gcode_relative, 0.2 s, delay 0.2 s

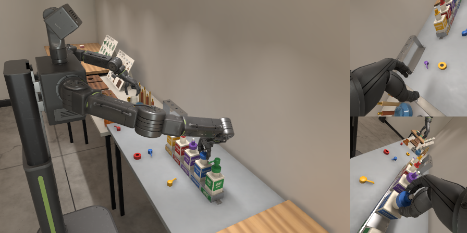R 540 -403 160, 0 0 -100, 8 100 0, 35, tips 12 13 105, 20 60 106, 5 60 106, -8 33 55, -18 32 50. L 453 268 203, 0 0 -100, -87 50 0, 45, tips 12 -11 104, 20 -68 105, 5 -68 106, -8 -34 55, -18 -33 50. Base. Camera -46 -1177 829, 43 78 -45, 88 -47 4

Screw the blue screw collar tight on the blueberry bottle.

T1 G91 G1 X-0.7 Y-2.4 Z-0.2 A-0.4 B-0.3 C-21.2 S16.7
T1 M100 (thumb) -0.2 1.8 -0.2
T1 M100 (index) -0.4 -2.6 -0.5
T1 M100 (middle) 0.0 -2.2 -0.5
T1 M100 (ring) 0.0 0.1 -1.1
T2 G91 G1 X-0.3 Y-0.3 Z0.2 A0.0 B0.0 C0.0 S45.0
